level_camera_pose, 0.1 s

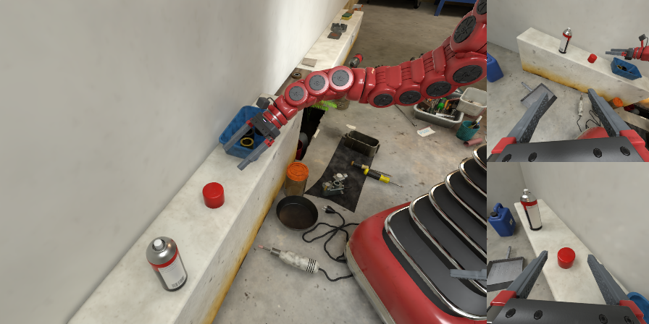R -32 523 557, -73 55 -40, -48 0 88, 80. L 310 424 128, -72 59 36, 16 -37 92, 80. Camera 677, -1 70 71, 100 1 0
R492631389427555460452500588080 L577606282428559536516463592080

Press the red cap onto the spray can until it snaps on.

R492637389 L578612282428559536516463592080
